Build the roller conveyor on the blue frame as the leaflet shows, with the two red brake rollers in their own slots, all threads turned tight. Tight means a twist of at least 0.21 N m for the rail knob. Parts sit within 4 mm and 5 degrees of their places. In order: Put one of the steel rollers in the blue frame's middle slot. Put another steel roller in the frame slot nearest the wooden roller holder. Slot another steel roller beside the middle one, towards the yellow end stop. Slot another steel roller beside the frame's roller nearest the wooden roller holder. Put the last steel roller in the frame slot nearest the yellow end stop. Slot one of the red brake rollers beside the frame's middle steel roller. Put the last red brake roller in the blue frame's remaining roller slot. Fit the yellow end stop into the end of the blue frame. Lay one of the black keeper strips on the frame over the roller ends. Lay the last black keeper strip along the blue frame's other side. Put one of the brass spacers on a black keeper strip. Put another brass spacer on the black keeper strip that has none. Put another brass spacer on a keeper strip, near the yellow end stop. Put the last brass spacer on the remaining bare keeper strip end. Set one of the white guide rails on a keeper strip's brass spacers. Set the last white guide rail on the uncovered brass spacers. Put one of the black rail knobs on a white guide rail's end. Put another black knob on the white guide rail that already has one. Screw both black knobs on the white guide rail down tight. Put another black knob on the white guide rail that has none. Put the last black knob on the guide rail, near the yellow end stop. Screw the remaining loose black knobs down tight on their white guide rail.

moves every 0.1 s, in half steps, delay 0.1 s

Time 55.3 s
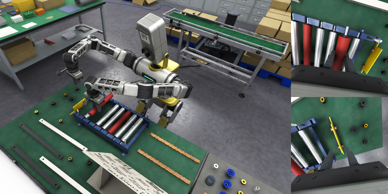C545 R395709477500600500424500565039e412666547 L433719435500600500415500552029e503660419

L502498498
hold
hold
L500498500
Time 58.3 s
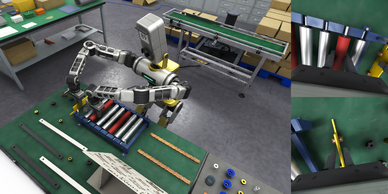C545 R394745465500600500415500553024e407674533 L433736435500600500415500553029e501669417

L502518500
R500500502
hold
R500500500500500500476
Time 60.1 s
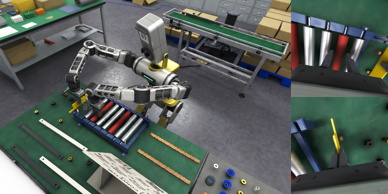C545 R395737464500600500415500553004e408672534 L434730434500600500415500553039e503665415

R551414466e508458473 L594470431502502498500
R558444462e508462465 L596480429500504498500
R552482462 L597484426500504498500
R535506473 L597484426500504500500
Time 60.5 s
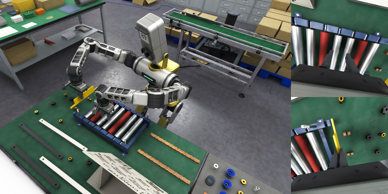C545 R406720456499600500415500553004e409663528 L455722418500600500417500555039e526655396

R517506487 L599486426500506500500
L599486426500506498500e603490462
L597486426500506498500
L594484427
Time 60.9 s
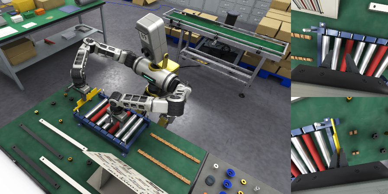C545 R409721454500600500415500553004e409663526 L473719404499600500419499558039e543654389

L596486427500504498500
L596482427498506498500
L596480427498506498500
L596478429500504500500e595516505
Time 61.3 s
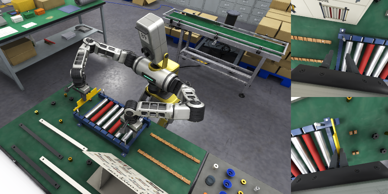C545 R409721454500600500415500553004e409663526 L493716388500600500421500561039e566656384

L596476429500504500500e590518510
L596474429500504500500e581518514
L596474429500504498500e573524514
R500500500 L588480438e560526514
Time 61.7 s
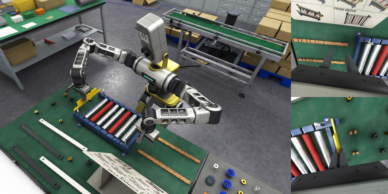C545 R409721454500600500415500553004e409663526 L517710371499600500423499564039e589661387

L573492449498502498500e546522513
L549500466
L522502484
hold
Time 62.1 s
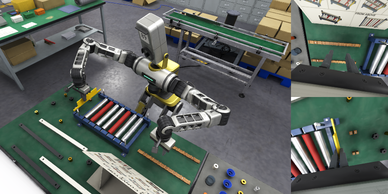C545 R409721454500600500415500553004e409663526 L530709361500600500424500565039e596665388

hold
R498514500
R498530500500502498500
R498534502
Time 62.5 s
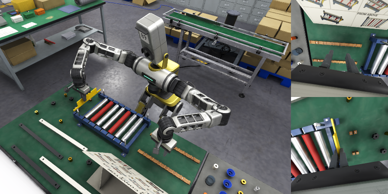C545 R409722454500600500415500553004e409663526 L530709361500600500424500565039e596665388

R498526500
R500526500
R500528500
R500518500
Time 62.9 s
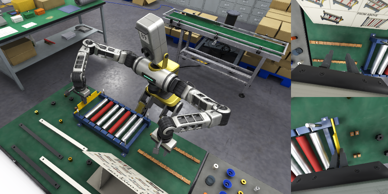C545 R409729454501600500416500554004e408666525 L530709361500600500424500565039e596665388

hold
hold
R500500500500500500519
hold
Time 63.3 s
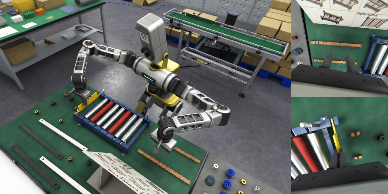C545 R409731454500600500416500554004e408667525 L530709361500600500424500565039e596665388

hold
hold
R500494502500500500510
R500460502
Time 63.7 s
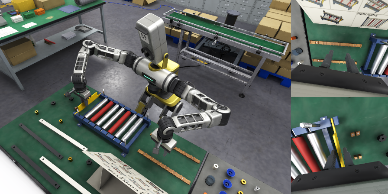C545 R409731454500600500416500554023e408667525 L530709361500600500424500565039e596665388

R496422509
R478404534502498502500e511468533
R459406563503496505500
R446422584505496505500
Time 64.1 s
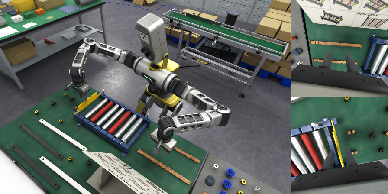C545 R405715459499600500415499553033e410661533 L530709361500600500424500565039e596665388

R439442597505498507500
R433466604505498507500
R433490606505496505500
R445516588
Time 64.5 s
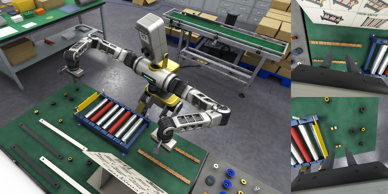C545 R394704477495600502414495551033e412664545 L530709361500600500424500565039e596665388

R459534564503500503500
R478528534
R491512510502500502500
hold
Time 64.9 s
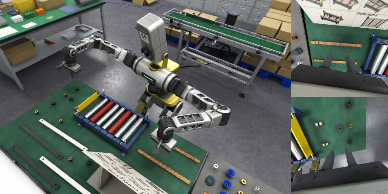C545 R386709491494600504414492550033e413671555 L530709361500600500424500565039e596665388

R500500500
hold
B500500503
B500500509
B500500515
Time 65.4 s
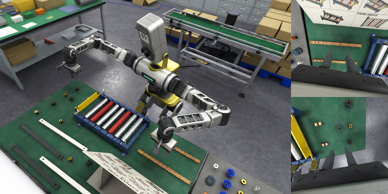C545 R386709491493600504414492550033e413671554 L530709361500600500424500565039e596665388

B500500521
B500500528
R500500498 B500500534
L502500498 B500500539
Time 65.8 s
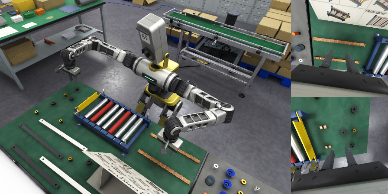C545 R386709480493600504410492544033e409671544 L540709362500600500419500559039e606665395

B500500545
L502500500 B500500550
B500500555
B500500560
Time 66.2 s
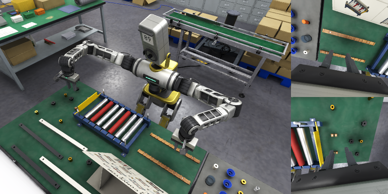C545 R390709460492600503405492531033e403671525 L560709364500600500412500547039e620665407

R500500498500498500500 B500500565
B500500568
B500500572
B500500575
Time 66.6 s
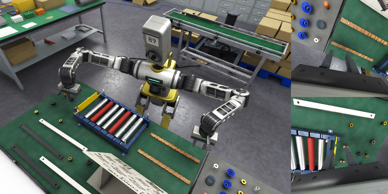C545 R401709433492600501401492511033e400671499 L585709373500600500404500529039e637665427

L502500500 B500500578
B500500581
B500500583
B500500585
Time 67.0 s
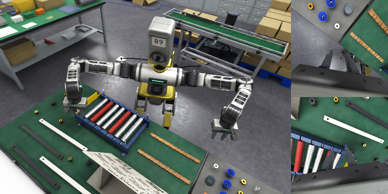C545 R417709408492600499401492490033e402671476 L610709386500600500400500509039e648665447

B500500586
B500500586
B500500586
B500500586
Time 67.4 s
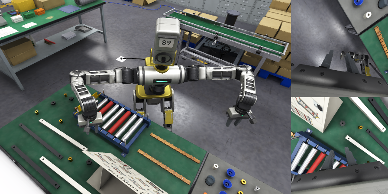C545 R447709379492600497408492462033e416671437 L638709414500600500402500480039e658665487

B500500586
B500500584
B500500582
B500500580
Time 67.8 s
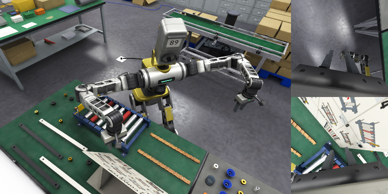C545 R475709364493600496418492443033e430671416 L654709440500600500409500459039e658665511

B500500578
B500500575
B500500572
B500500568
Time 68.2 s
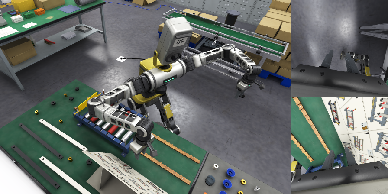C545 R512709354494600494436492424033e457671391 L665709474500600500423500437039e649665547

B500500564
B500500559
B500500554
L500500498 B500500549
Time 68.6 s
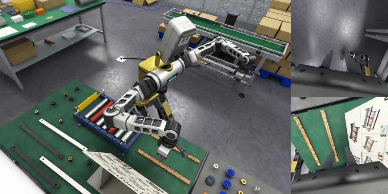C545 R536709353495600493450492414033e473671381 L667709497500600500434500425039e641665563

R498500500 B500500544
B500500539
B500500533
B500500526
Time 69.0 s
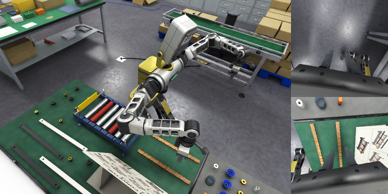C545 R555709355497600492462492408033e489671375 L666709515500600500445500417039e631665577

L498500498 B500500520
R498500500 B500500514
R498500500500502500500 L500500498 B500500508
R498500500 B497500503
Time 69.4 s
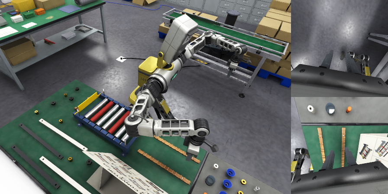C545 R564709357497600492468492406033e497671372 L665709523500600500450500413039e626665583

B489500500
B476500500
B463500500
B452500500
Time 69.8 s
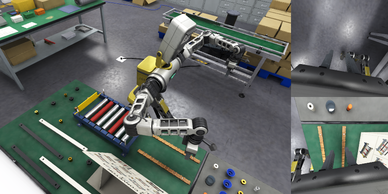C545 R559709360497600492467492406033e489671377 L659709527500600500451500413039e618665588

B443500500
B438500500
B436500500
B438500500
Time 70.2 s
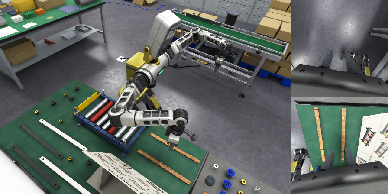C545 R537709373497600492467492406033e467671389 L637709539500600500451500413039e595665601

B443500500
B450500500
B460500500
B471500500
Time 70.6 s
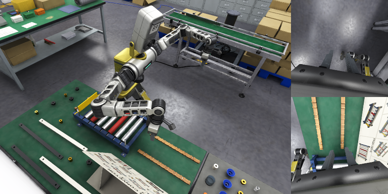C545 R517709384497600492467492406033e448671400 L617709551500600500451500413039e576665611

B485500500
B496500496
B501500483
B501500465
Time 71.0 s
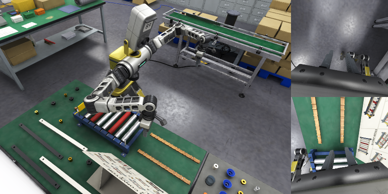C545 R511709387497600492466492406033e442671403 L612709553500600500450500413039e574665612

R496500499 L498498498 B500500449
R496500499 B499500439
R498500500 L501500496 B499500437
B499500443
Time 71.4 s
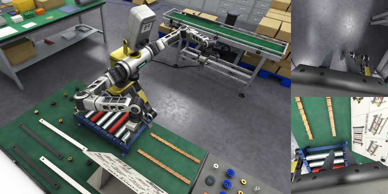C545 R488709383496600493452492413033e421672411 L614709531500600500437500422039e587665594

L500500500 B500500455
B500500472
R502500500
R504500501 L501500504
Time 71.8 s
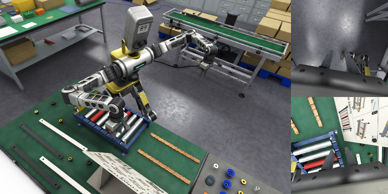C545 R471709383495600493442492419033e410672416 L614709515500600500429501430039e593664583

hold
hold
hold
R498460498500500500495
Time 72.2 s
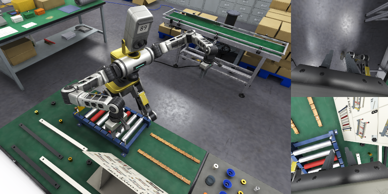C545 R472709383495600493443492418033e411671416 L614709516500600500429500430039e592665584

R497416493
R495390485
R488386473e530446503
R476394452e532430511
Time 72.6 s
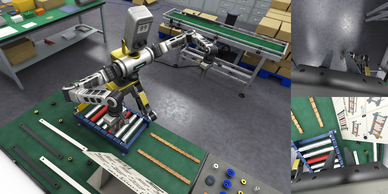C545 R471691381495600493443492418028e416663416 L614709516500600500429500430039e592665584

R466410433e535428516
R452440413e539448509
R438468402
R418496408498498502500
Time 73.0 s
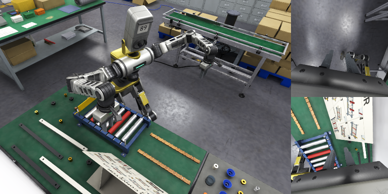C545 R463674365496600494443492418028e425652417 L614708516500600500429500430039e592665584

R403514423495498503500
R392530445
R386544462497498503500
R385556474495498503500
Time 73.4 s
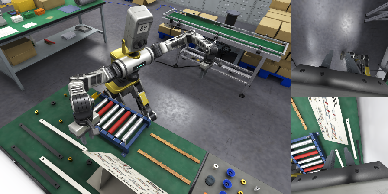C545 R445676352495600492443491418028e424654417 L614709516500600500429500430039e592665584

R390562479495498503500
R398572481497498503500
R406580479497498503500
R413588478
